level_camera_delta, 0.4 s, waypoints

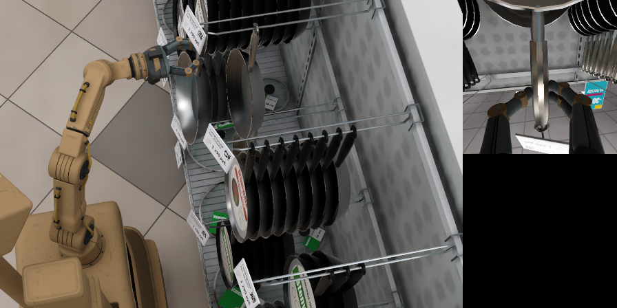R -40 1391 860, 95 9 29, -30 -1 96, 18, tips 0 -15 121, 10 17 122, -10 17 122. Camera 2524, 2 92 40, 100 -3 0

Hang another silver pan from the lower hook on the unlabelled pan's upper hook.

R528502505501500493485t500527485i500477489m500476490
